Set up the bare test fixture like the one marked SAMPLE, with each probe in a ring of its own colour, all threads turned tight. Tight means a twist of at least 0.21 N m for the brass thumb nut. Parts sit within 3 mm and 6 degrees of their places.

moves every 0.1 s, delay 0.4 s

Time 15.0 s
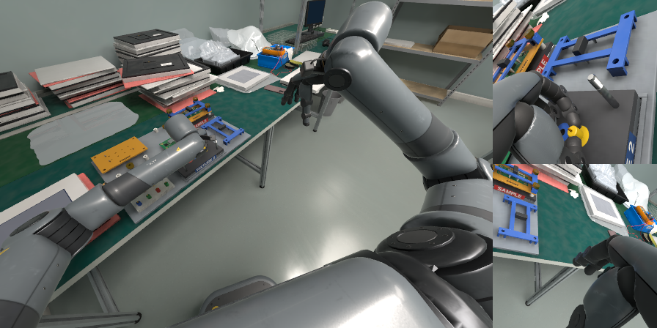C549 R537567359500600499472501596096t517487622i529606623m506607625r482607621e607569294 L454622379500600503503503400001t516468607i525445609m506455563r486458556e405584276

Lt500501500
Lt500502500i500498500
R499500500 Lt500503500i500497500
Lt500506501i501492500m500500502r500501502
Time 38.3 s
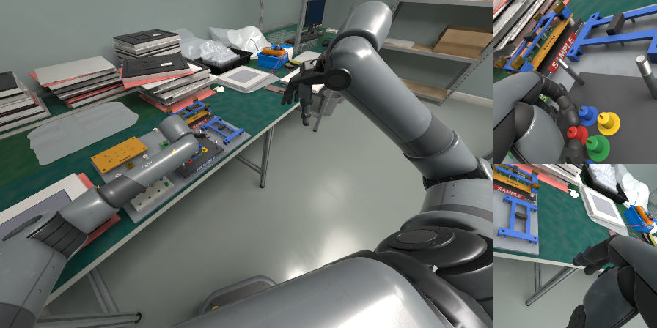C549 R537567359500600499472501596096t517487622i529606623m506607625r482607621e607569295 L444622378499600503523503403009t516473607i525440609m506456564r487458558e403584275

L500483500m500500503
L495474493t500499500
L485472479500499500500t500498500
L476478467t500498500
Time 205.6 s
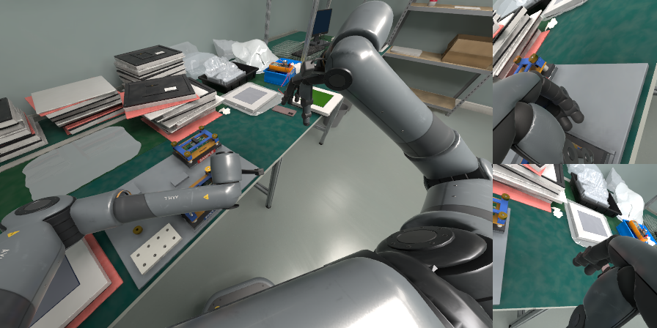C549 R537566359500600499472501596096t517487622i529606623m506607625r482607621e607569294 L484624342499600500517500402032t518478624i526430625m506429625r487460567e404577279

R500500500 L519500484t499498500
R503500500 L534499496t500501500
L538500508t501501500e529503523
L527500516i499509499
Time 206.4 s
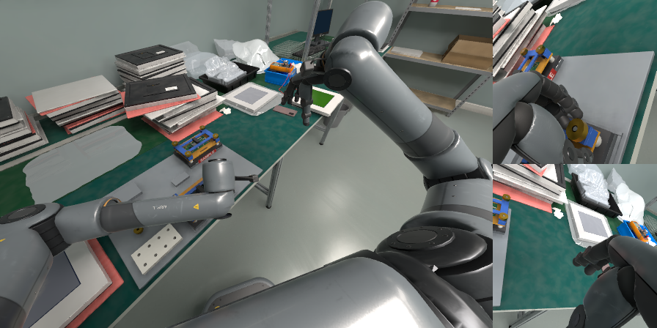C549 R537566359500600499472501596096t517487622i529606623m506607625r482607621e607568294 L486624337499600500518500402034t517478624i526428625m506426625r487460567e406578280

L466500486t494497500e473495479
R497500500 L480500481t494492499e481496484
L502501479t498496499e494501494
L522500487t500499500
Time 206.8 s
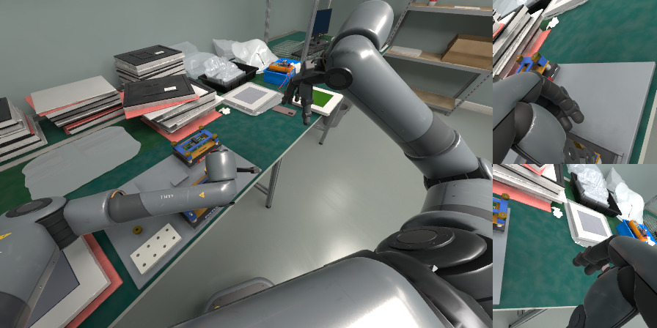C549 R537566359500600499472501596096t517487622i529606623m506607625r482607621e607568294 L480624342500600500517500401037t523483624i526430625m506429625r487460567e400577277

R503500500 L535500497
L536500509
R503500499 L527500517i499508499m500501500
L508500519m500504499
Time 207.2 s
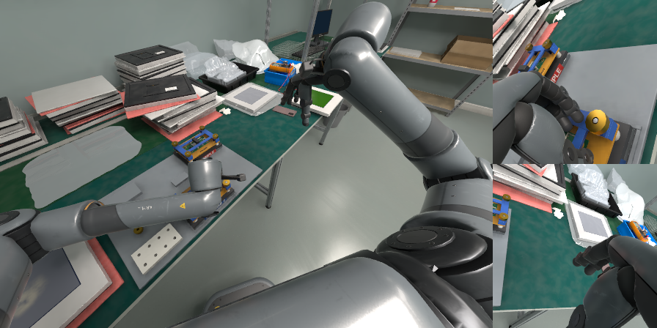C549 R536567359500600499472501596096t517487622i529606623m506607625r482607621e608569295 L476625334500600500518501402032t517477623i526428625m506429625r487460567e398577274

L486499518i500501500e494493499
R497499500 L469500507e478492488
L464500495i500499500e472494481
L469501485
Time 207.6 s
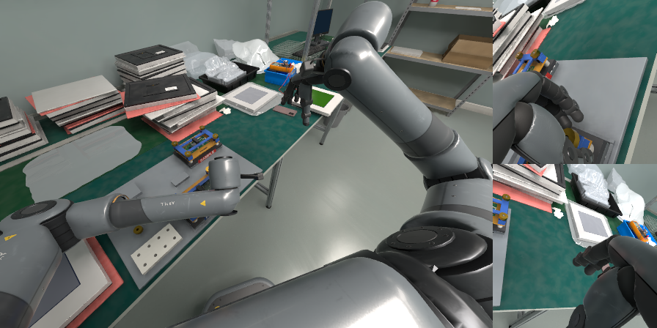C549 R537567359500600499472501596096t517487622i529606623m506607625r482607621e607569294 L487624339499600500517500402032t517478624i526429625m506428625r487460567e407579280

L482500480t494492498
L506500481t498497499
L525499488t500499500
L535500500
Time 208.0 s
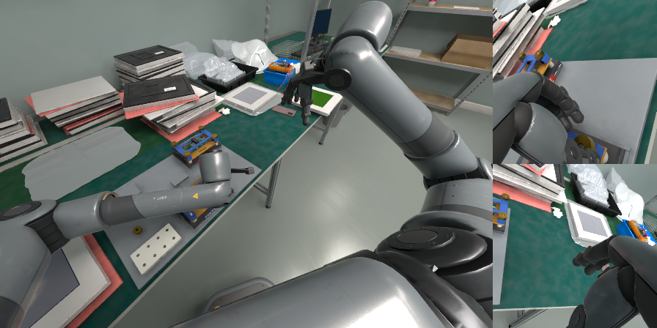C549 R536566359500600499472501596096t517487622i529606623m506607625r482607621e607568295 L476624341499600500518500402036t519482624i526429625m506429624r487460567e397576274

L536500508t501501500e527502521
R503500500 L512500509i499508499
R503500499 L489500507i500503500
L483499504i500501500
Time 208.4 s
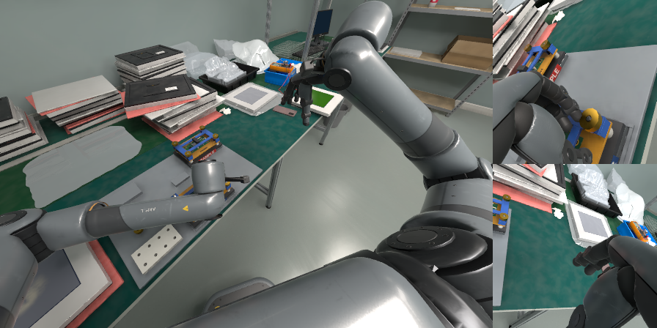C549 R537566359500600499472501596096t517487622i529606623m506607625r482607621e607568295 L479624335499600501519501402034t516477623i526423625m506429624r487460567e402579276

R496499499 L491499501i500499500
hold
hold
L501500500
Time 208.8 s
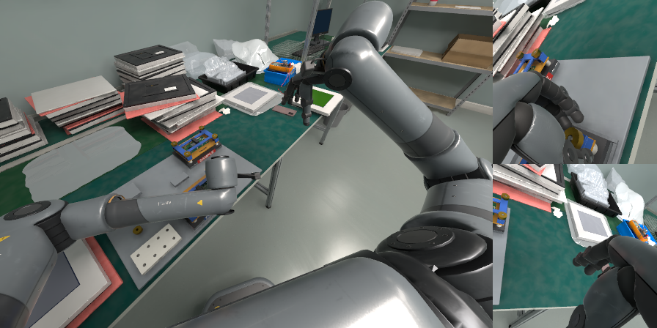C549 R537567359500600499472501596096t517487622i529606623m506607625r482607621e607569294 L481625338499600500518500402032t517478623i526430624m506429624r487460567e401578277

hold
L499500499
hold
hold
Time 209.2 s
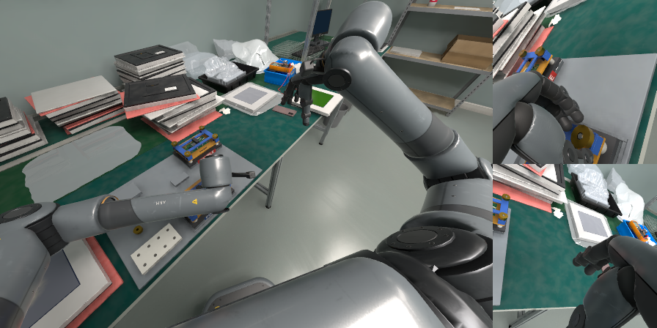C549 R536567359500600499472501596096t517487622i529606623m506607625r482607621e607568294 L480624338499600500517500402032t517478623i526429624m506429624r487460567e401578277

L500500500
hold
hold
L500501500t500496500i500505500m500505500
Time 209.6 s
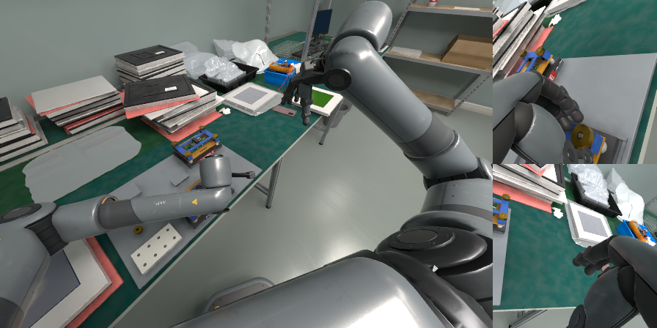C549 R537566359500600499472501596096t517487622i529606623m506607625r482607621e607568294 L480624338499600500517500402032t517478623i526429624m506429624r487460567e401578277

L501502500500501500500t500490500i499510500m500510500
L501502499500503500500t500497500i500501500m500501500
L500501499500505500500t501490498i500502499m500503499r500500498
L500501500500510500500t502482494i500507497m500505497r500500497
R500500500 L500500501500518500500t503477492i499510497m500509496
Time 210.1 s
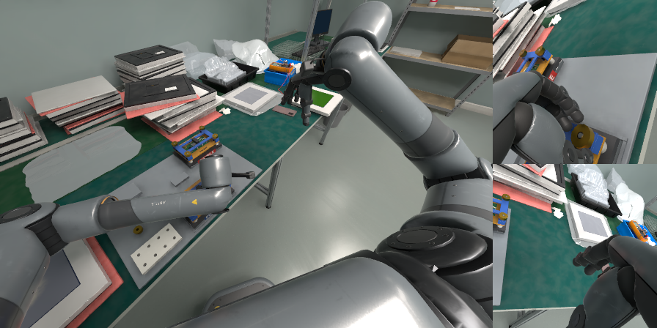C549 R537566359500600499472501596096t517487622i529606623m506607625r482607621e607568294 L480625338499600500517500402028t517476623i525431624m506432624r487460567e401578277

L499500501500531500500t503479493i499510497r500500497
L499500501500542499500t502478493i499513497m500508497r500500497e476477487
L500500501500547499500m500507498r500500497
L500500501500548499500i499514496r500500497
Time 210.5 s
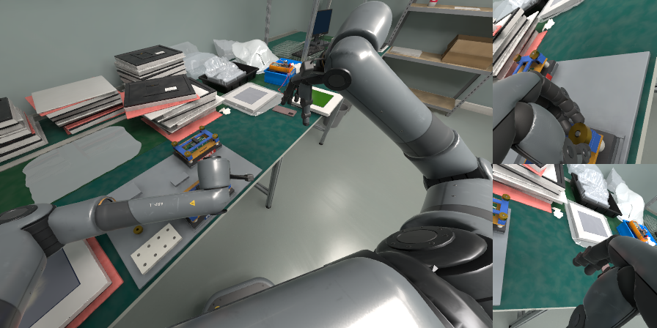C549 R537566359500600499472501596096t517487622i529606623m506607625r482607621e607569295 L481625338499600500505500400018t517470622i525434624m506437623r487460564e398576275

L501500500500546499500t499479493r500500497
L501500500500543500500
L501499500500531500500t497480492i499517495m500504498r500499498
L502499499500515500500
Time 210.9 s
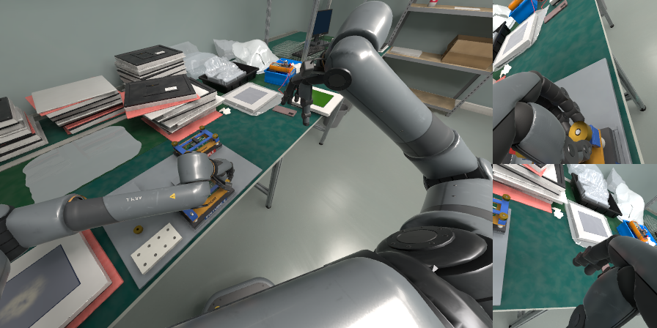C549 R537566359500600499472501596096t517487622i529606623m506607625r482607621e607569295 L480625338499600500448500415017t520469623i525432625m506439623r487460561e390566271

Lt494480492m500502499r500499499
hold
L502499498t493480493r500499499
L502500498500511500500t499480493i499519494m500503499
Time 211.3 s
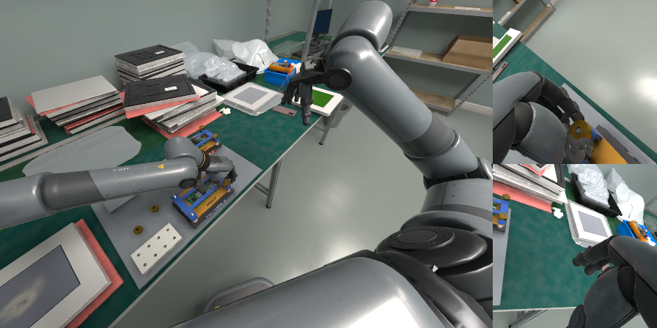C549 R537566359500600499472501596096t517487622i529606623m506607625r482607621e607568294 L480625338500600501413500451016t522469623i525432625m506441622r487459558e390556274

L501500498500526500500
L502499497499531500500t503481493i498520494m500503499r500499499
L502499497499521500500
L502499495t504480493i498522493
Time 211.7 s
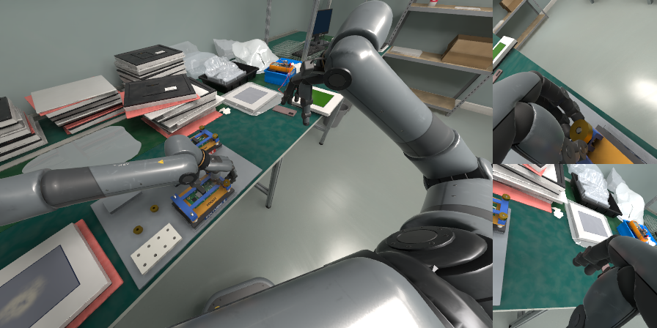C549 R537566359500600499472501596096t517487622i529606623m506607625r482607621e607568294 L480625338500600501411500454013t514466622i525432625m506442622r487458557e391556274

hold
Lt507482494i498521493m500500501
Lt505488497i499514497
Lt501497499i500504499m500500499
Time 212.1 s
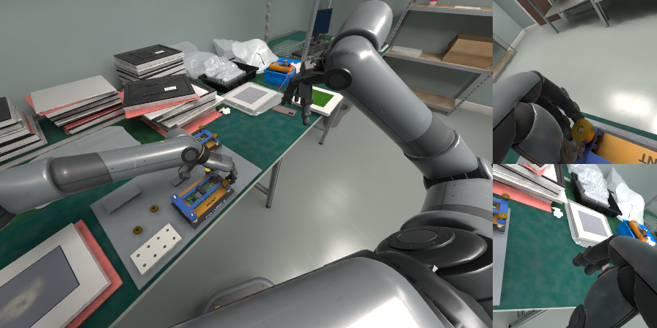C549 R537567359500600499472501596096t517487622i529606623m506607625r482607621e607568294 L480625339501600501401501485008t512464621i525433625m506446621r486457556e394556277

L500498493499498501500t500501500i500499500
L500496494499493501500t500501499i500499499m500498499
L501494495499486501500t501502500i500499500m500498500
L501495495500475501500t501502500i500499500m500498500e491497491
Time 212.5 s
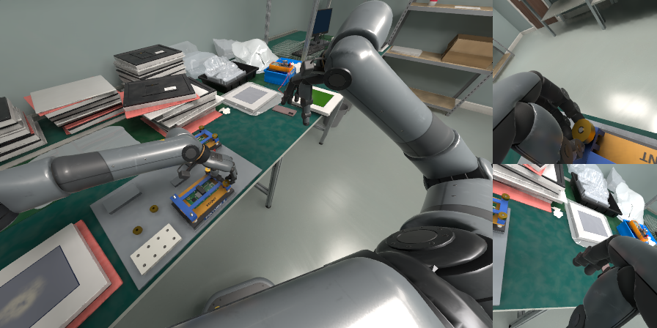C549 R537567359500600499472501596096t517487622i529606623m506607625r482607621e607568294 L480625339501600501401501485009t512465622i525432625m506446621r486457556e394556277

L501498495500465500500t502508501i501494500m500489502r500501503e489518485
L501501496499459500500t503511501m500483502r500501505e491536483
L501500497500457500500t504510502i500497500m500482503r500501505
L501499500501470499500i500501500m500489502r500501505
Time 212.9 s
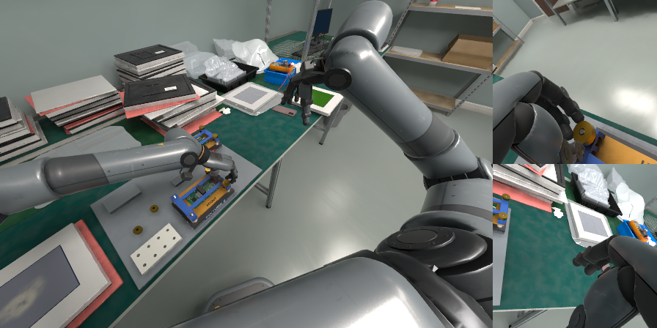C549 R537566359500600499472501596096t517487622i529606623m506607625r482607621e607568294 L480623339499600501407500464015t511467621i526430625m506442621r486457556e391554275

Lt502503501m500498501r500501505
Lt501502500m500503500r500501505
Lt501501500
Lt501497500i500504499
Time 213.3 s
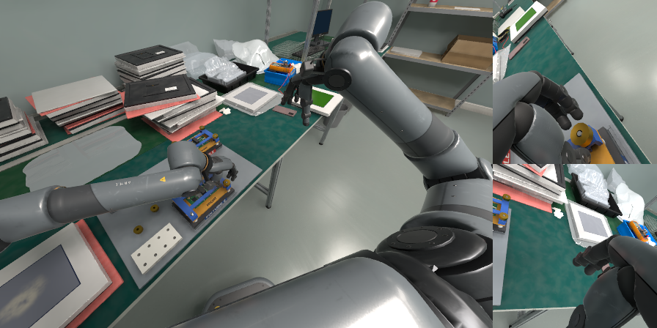C549 R537566359500600499472501596096t517487622i529606623m506607625r482607621e607569294 L481623338500600500438500421037t515478623i526425625m506424624r487459562e390566271

L500503500t500491500i499509499m500506500
L501506500500501501500t500489500i499512500m500511500
L501505500500502501500t500491500i499507500m500512500
L500502500500504500500t501497499i500501499m500500499
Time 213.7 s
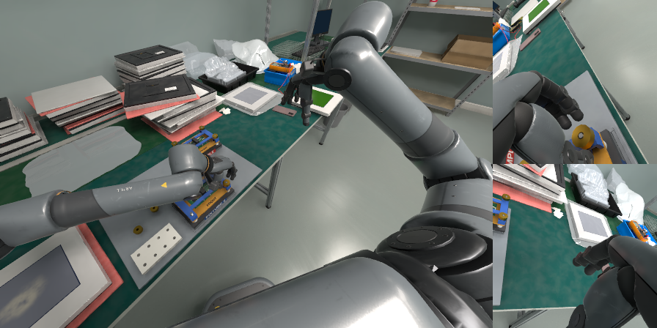C549 R537567359500600499472501596096t517487622i529606623m506607625r482607621e607569294 L481623338500600501439501420036t517479623i526427625m506426624r487460566e390567270

L499502500500510500500t502487496i500504498m500501498r500500497
L499502500500517500500t503478492i499510496m500504496
L499501501500526500500m500507497r500500497
L499501502500534500500t502478492i499514496m500509497r500500497
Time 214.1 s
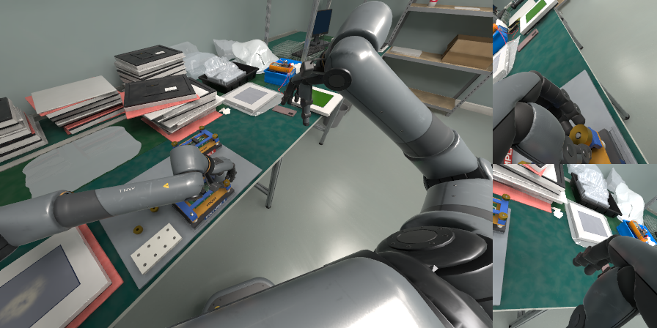C549 R537566359500600499472501596096t517487622i529606623m506607625r482607621e607569295 L481625338499600501437500422021t516472624i525434625m506436624r487460567e390567271

L500501502500539500500t500479493i499515496r500500497
L500500501499541500500t497479493r500500497
L501500500499543500500t495479493m500506498r500500497
L501500498499546500500i499517495
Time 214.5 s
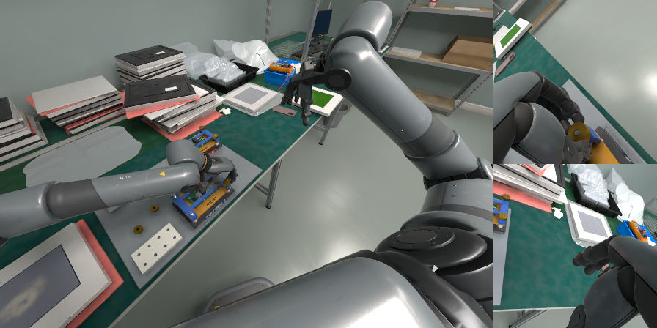C549 R537566359500600499472501596096t517487622i529606623m506607625r482607621e607569295 L481625338499600501413500450018t521469622i525433624m506436623r487459563e390560273

L501500496499543499500m500502499r500499497
L501500496499527499500
hold
Lt497480492i498519494r500499499
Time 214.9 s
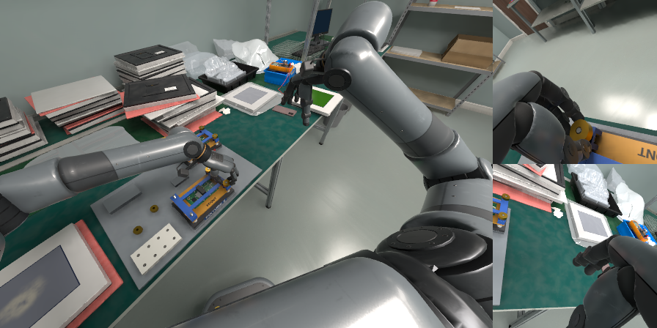C549 R537567359500600499472501596096t517487622i529606623m506607625r482607621e607568294 L480625339500600501400499509016t519468623i526431625m506440622r487459559e398560280

hold
L501500496500507501500
L500500496500524501500
L499500495499534501500t502480493i498521494m500502500r500499500
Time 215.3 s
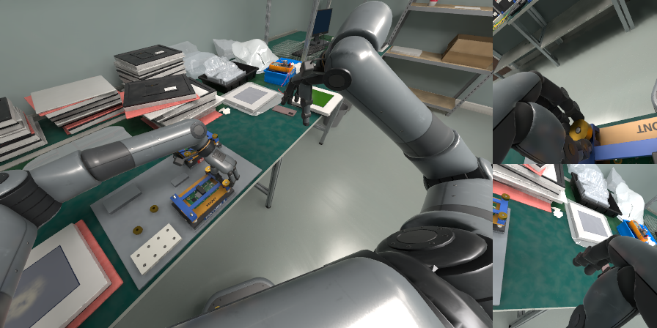C549 R537567359500600499472501596096t517487622i529606623m506607625r482607621e607568294 L481625339501600501405501532016t519468623i526431625m506440622r487458557e402562283

L499499495499524500500
hold
Li498521493m500498501
L497500494
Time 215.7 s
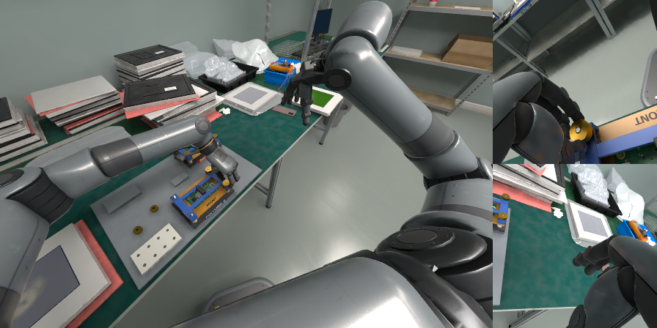C549 R537567359500600499472501596096t517487622i529606623m506607625r482607621e607568294 L481625339501600501417500556012t515466622i525431625m506443621r486457556e409563287

R499499498 Lt501486496i499514496
Lt500497499i500503499m500499500
Lt500501500i500499500
L497500494499502501500t500501500i500499500m500498500
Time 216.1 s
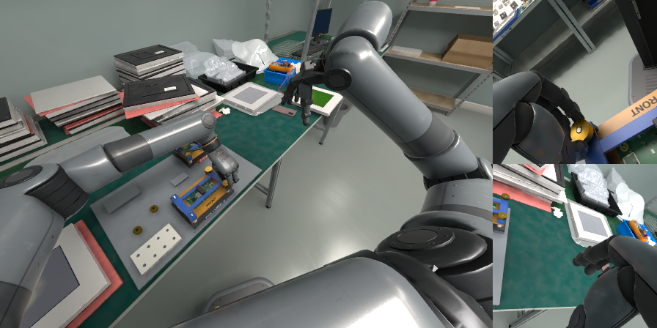C549 R537567359500600499472501596096t517487622i529606623m506607625r482607621e607568294 L481625339502600501421501562012t515467622i525432625m506445621r486457556e411563288

Lt500502500i500498500m500497500
Lt500502500i500498500m500496500
Lt500508501i501494500m500487502r500501502
Lt501513501m500480503r500501505
Lt501514501i500498499m500476503r500501505
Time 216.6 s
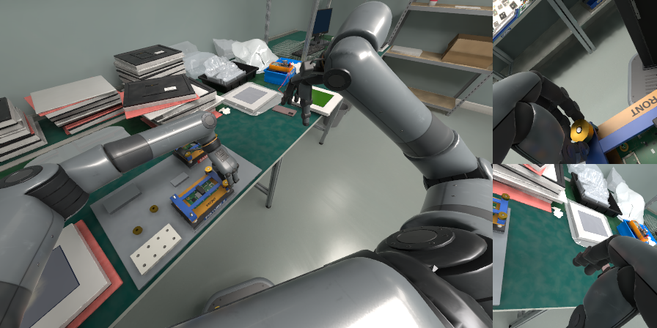C549 R536567359500600499472501596096t517487622i529606623m506607625r482607621e607568294 L481625339502600501422501563015t516469622i526430625m506445621r486457556e411563288

Lt502512500m500484502r500501505
L499500500t501506501m500498501r500501505
Lt500499501i500501500m500504501r500501504
R502500500 L501500501t500496500r500501503
